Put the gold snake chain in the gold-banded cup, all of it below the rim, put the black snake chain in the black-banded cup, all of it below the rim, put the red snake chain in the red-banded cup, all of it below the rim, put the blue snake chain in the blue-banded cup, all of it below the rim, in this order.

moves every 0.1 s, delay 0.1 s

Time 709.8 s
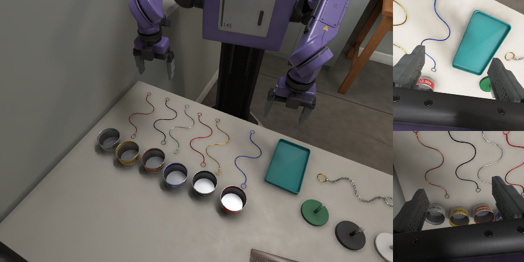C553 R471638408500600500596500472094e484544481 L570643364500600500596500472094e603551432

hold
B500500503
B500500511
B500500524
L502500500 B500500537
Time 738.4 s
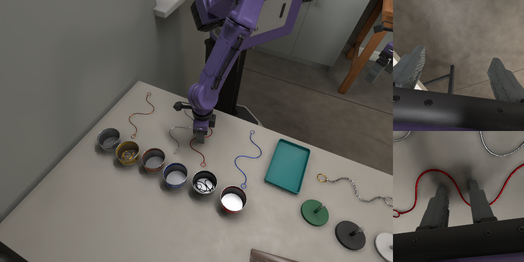C553 R509690379500600500516500599032e542565411 L665643412500600500588500548094e641551483

hold
R500500501500500500468
hold
hold
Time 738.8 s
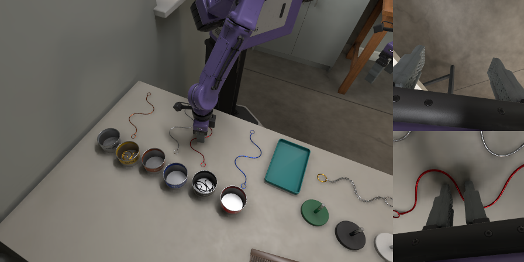C553 R509690379500600500516500599001e542565411 L665643412500600500588500548094e641551483

hold
hold
R500500500
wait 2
R500490500
R500478500
R500458500
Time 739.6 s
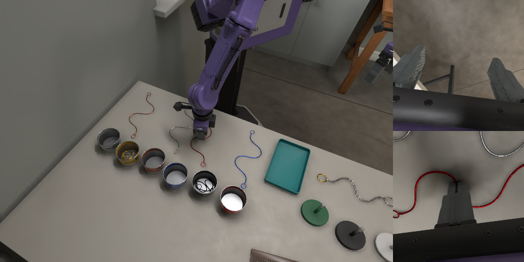C553 R509689379500600500516500599001e542563413 L664643412500600500588500548094e641551483

R500441500
R500429500e507470551
R499425500e501470553
R499434501501500500500e495474547
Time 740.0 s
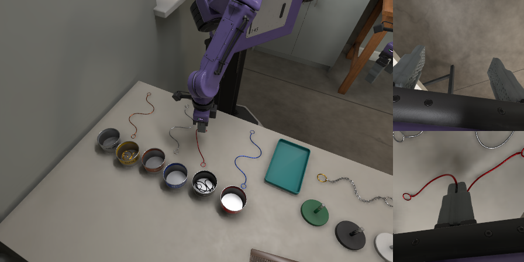C553 R509671378500600499516501599001e545555427 L665643412500600500588500548094e641551483

R498447501
R499463501
R499475500
R500483499
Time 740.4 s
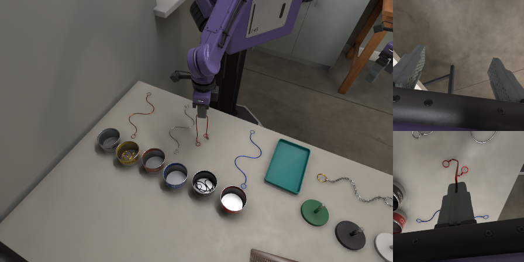C553 R509655379500600500516500599001e544550437 L664643412500600500588500548094e641551483

R500486499
R501487499
R501485497
R504474491
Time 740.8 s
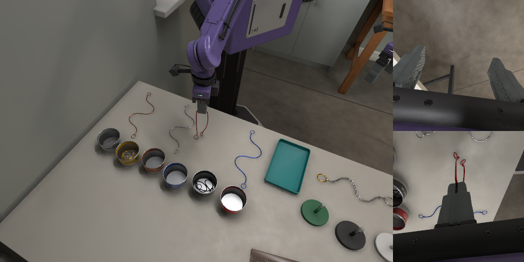C553 R509651379500600500516500599001e544549439 L665643412500600500588500548094e641551483

R506463484
R509455474e489493507
R512456466e487495498
R516466456e488499484
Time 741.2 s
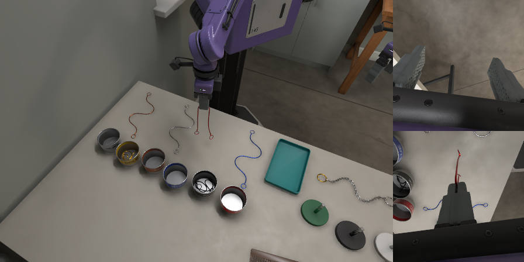C553 R511640373500600500516500599001e542548441 L665643412500600500588500548094e641551483

R519478447499500499500e493506471
R522490441
R523496436
R524499435
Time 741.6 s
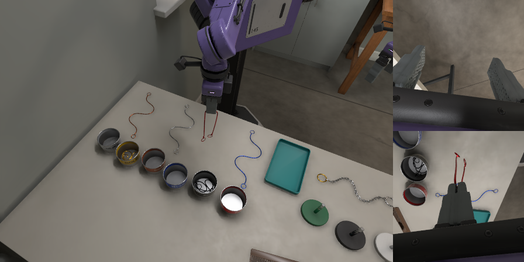C553 R516633357500600500516500599001e539550431 L665643412500600500588500548094e641551483

R524500434e495525452
R524501435498500500500
R524501436
R522502440
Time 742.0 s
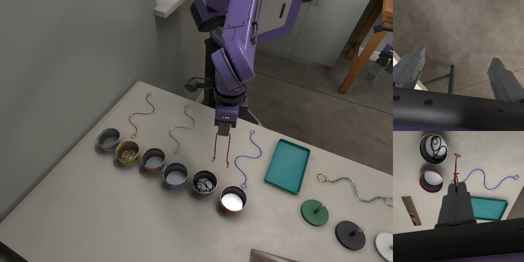C553 R524632337500600500516500599001e537558416 L664643412500600500588500548094e641551483

R520501446498500499500
R517501455
R514501463
R510501473
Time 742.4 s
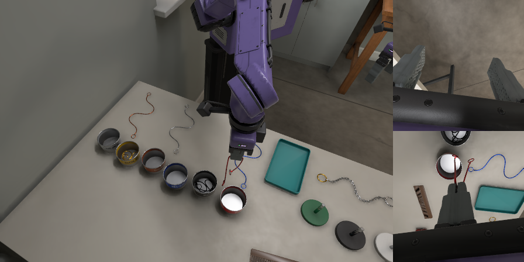C553 R530632321501600499516501599001e533569404 L665643412500600500588500548094e641551483

R506500482
R504500490
R502500496499500500500
hold
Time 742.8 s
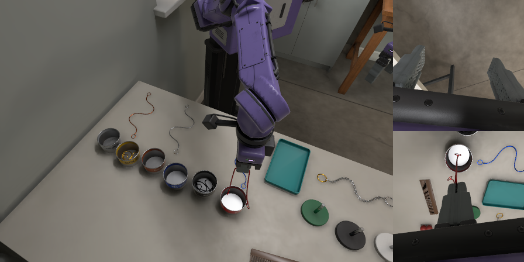C553 R532633315501600498516502599001e531573400 L665643412500600500588500548094e641551483

hold
R500499500
hold
hold
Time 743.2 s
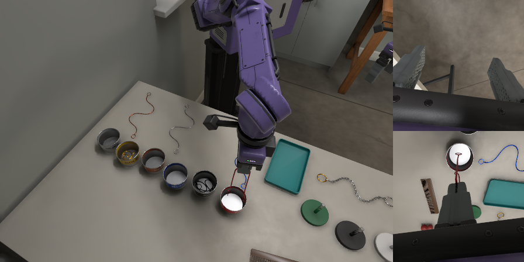C553 R532633315501600498516502599001e532573400 L665643412500600500588500548094e641551483

hold
hold
hold
hold
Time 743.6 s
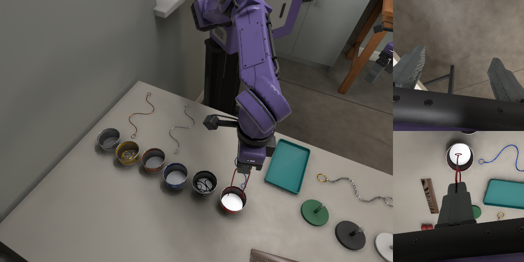C553 R532633315501600498516502599001e532573400 L665643412500600500588500548094e641551483

R500506500
R500513500
R500527500
R501540500e510511497
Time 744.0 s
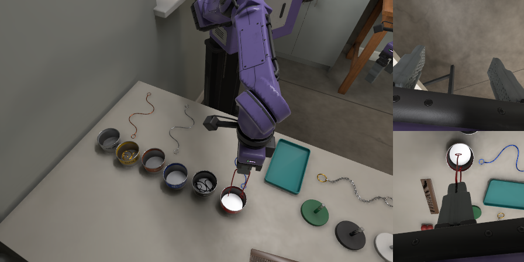C553 R532635315501600498516502599001e532574400 L665643412500600500588500548094e641551483

R501552500e512515495
R501560500e512519493
R501563500e510522491
R500565500
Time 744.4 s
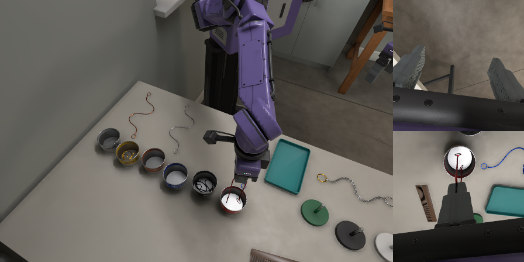C553 R532650315501600498516502599001e535579398 L665643412500600500588500548094e641551483

R500565500
R500564500
R500558500
R499550500
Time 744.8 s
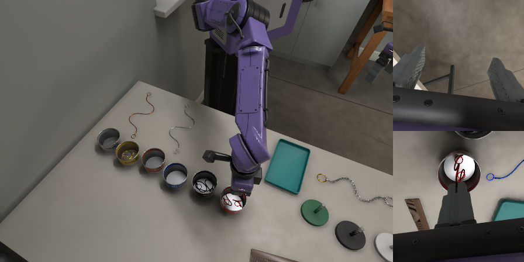C553 R532670315501600498516502599001e537588394 L665643412500600500588500548094e641551483

R499538500
R500526500
R500515500
hold
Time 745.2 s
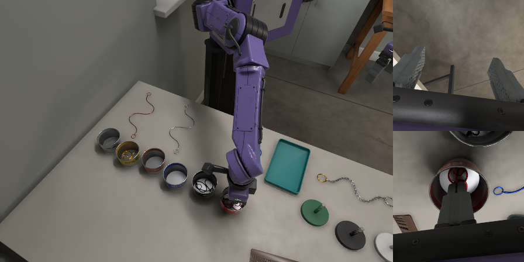C553 R532682315501600498516502599001e536593392 L664643412500600500588500548094e641551483

hold
hold
hold
R500499501500500500518
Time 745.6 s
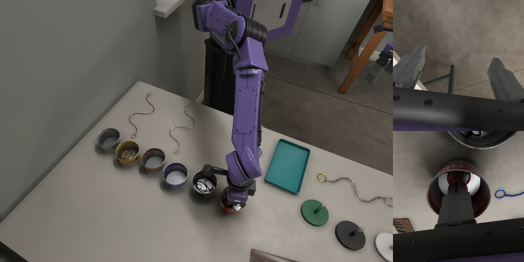C553 R532683315501600498516502599001e536593392 L665643412500600500588500548094e641551483

hold
R500499500
hold
hold
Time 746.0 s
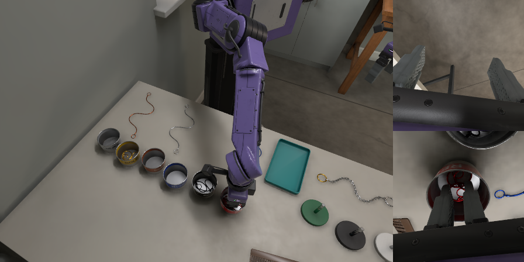C553 R532683315501600498516502599019e536593392 L665643412500600500588500548094e641551483

hold
R500490500
R500479501e504489505
R502466504
R504460510500500500513
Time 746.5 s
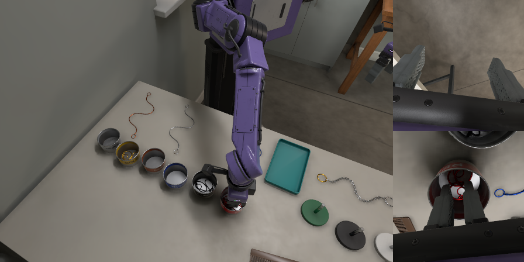C553 R532680315501600498516502599019e537591393 L664643412500600500588500548094e641551483

R509464520
R513472531
R517484543501500500500
R521492551
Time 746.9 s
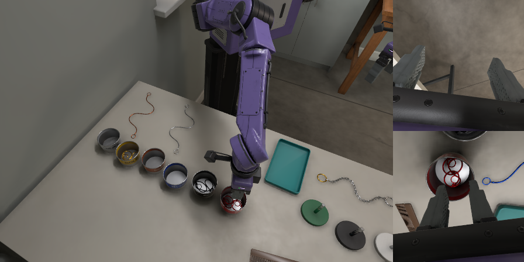C553 R535670321501600497516503599032e542579400 L664643412500600500588500548094e641551483

R523498556502500501500e529470538
R524503558
R523511559502501501500e519476534
R523521558e508478527
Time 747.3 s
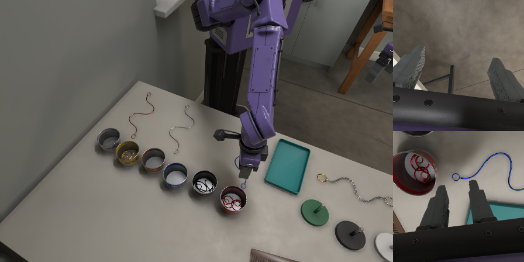C553 R542669337500600498516502599032e550570412 L665643412500600500588500548094e641551483

R521531553e499483516
R519537546e498491507
R515534535
R511526525501500500500
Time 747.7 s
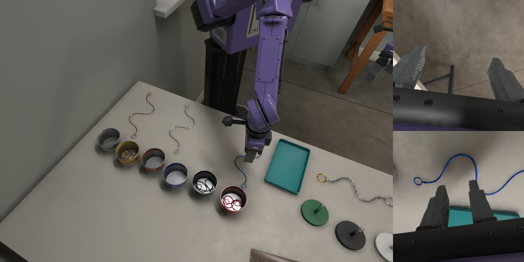C553 R548678353500600499517501599032e550566416 L664643412500600500588500548094e641551483

R506516514
hold
hold
hold
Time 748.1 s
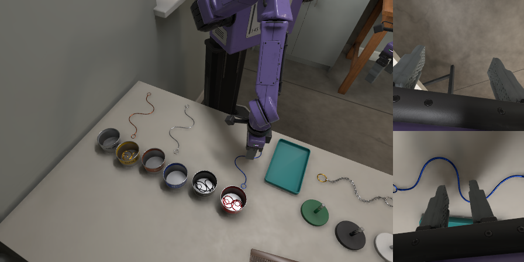C553 R550683358500600499517501599032e551567416 L665643412500600500588500548094e641551483

R500500501
hold
R500500500
R500505500
R500510499501500500500
R501515499
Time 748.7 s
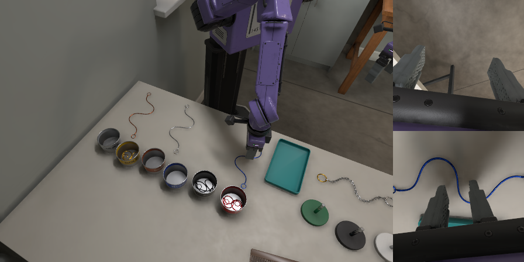C553 R550684358500600500517500599032e551568415 L665643412500600500588500548094e641551483

R501516499
R501514500
R501509500
R500506500
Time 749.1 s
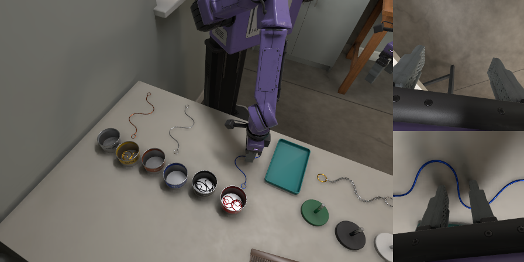C553 R551688358500600501517499599032e551570412 L665643412500600500588500548094e641551483

R500504500
hold
hold
hold
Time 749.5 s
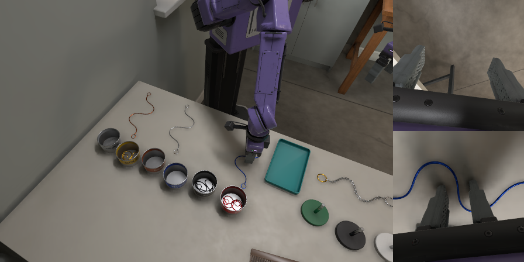C553 R551690358500600500517500599032e551571412 L665643412500600500588500548094e641551483

R500500500500500500468
hold
hold
hold
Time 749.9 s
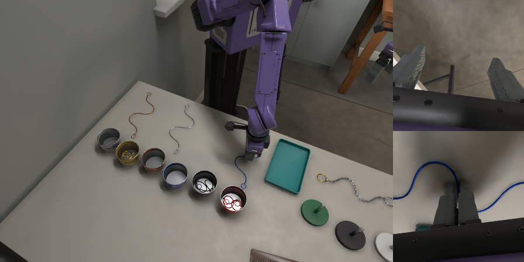C553 R551690358500600500517500599002e551571412 L665643412500600500588500548094e641551483

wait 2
R500490500
R500478500
R500458500
R500441501
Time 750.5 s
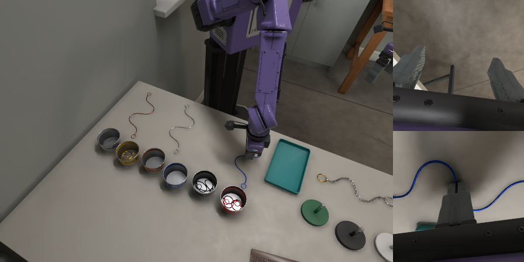C553 R551686357500600500517500599001e550568414 L665643412500600500588500548094e641551483

R500429501e486464532
R500425501
R499434501
R499448501
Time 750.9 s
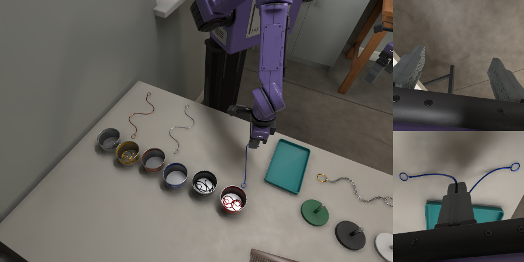C553 R551666358500600500517500599001e546557424 L665643412500600500588500548094e641551483

R499464500
R500476500
R500483499
R500486500
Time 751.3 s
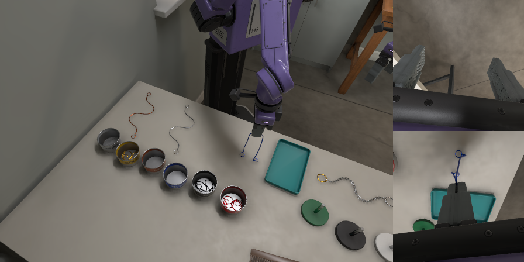C553 R551654358500600500517500599001e544554428 L665643412500600500588500548094e641551483

R498486499
R496484499
R490473497e494494508
R483462494
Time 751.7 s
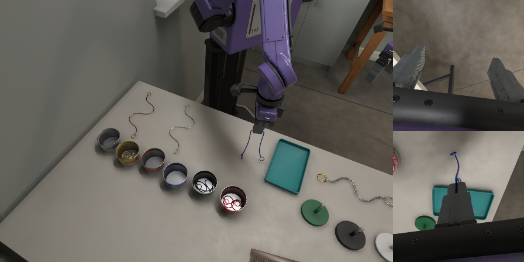C553 R550649358500600500517500599001e543552430 L665643412500600500588500548094e641551483

R474455491
R466456488
R456467485e481493497
R447479481e481497489
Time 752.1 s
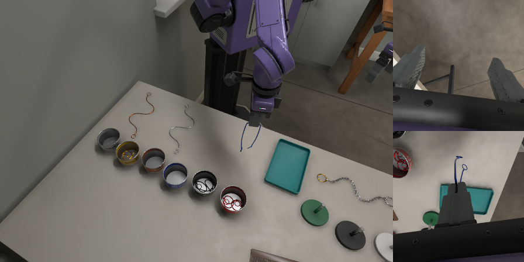C553 R542636355500600500517500599001e537549432 L665643412500600500588500548094e641551483

R441490479e480500483
R438496477
R436499477
R435499477
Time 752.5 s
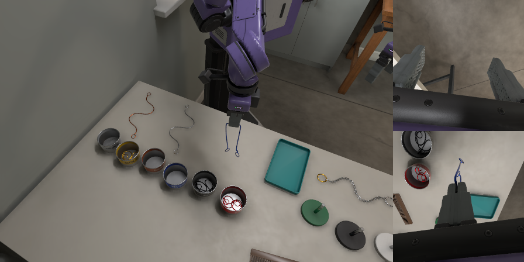C553 R525633348500600501517499599001e530549426 L665643412500600500588500548094e641551483

R435500478
R436500478e470509477
R441500480499500501500e472511479
R447500481e475511481
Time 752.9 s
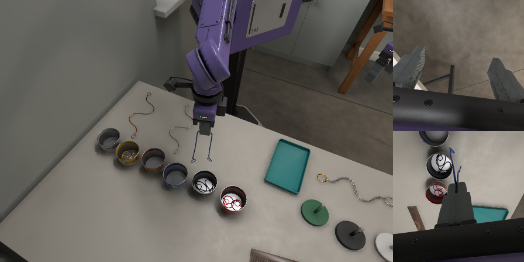C553 R505633342501600501517499599001e520552418 L664643412500600500588500548094e641551483

R456500484e477510484
R464500487e481509487
R474500491
R483500494
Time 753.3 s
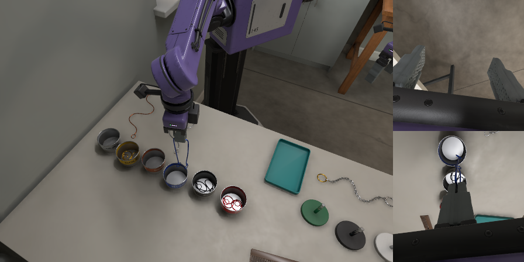C553 R491633337500600500517500599001e513555414 L664643412500600500588500548094e641551483

R491499497
hold
hold
R499500500
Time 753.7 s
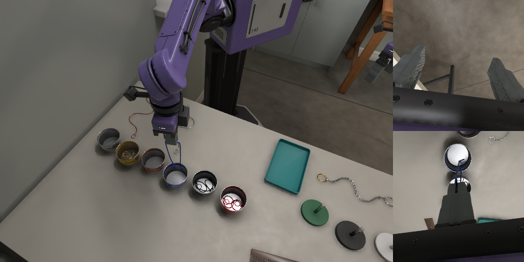C553 R488633336500600500517500599001e512556413 L665643412500600500588500548094e641551483

hold
hold
hold
hold
